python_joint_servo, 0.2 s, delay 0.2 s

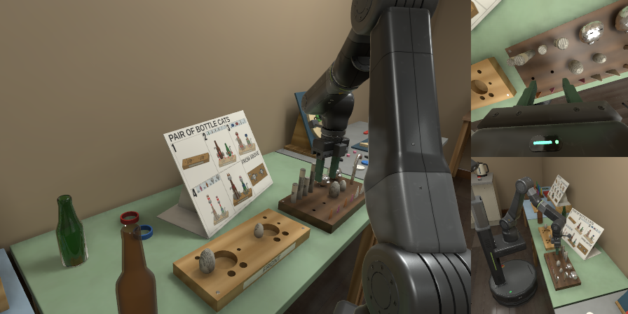R joints 54 39 80 0 62 -28, 311 -465 125, 0 0 -100, -44 -90 0, 52. Torso joints 377. Base. Camera 125 390 483, 48 -80 -35, -85 -53 5
arm.servo_j([0.950, 0.674, 1.389, -0.003, 1.080, -0.491])
arm.gripper.move(0.052)
torso.move(0.377)
base.move(0.000, 0.000, 0.000)

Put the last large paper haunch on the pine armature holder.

arm.servo_j([1.046, 0.798, 1.238, 0.001, 1.101, -0.589])
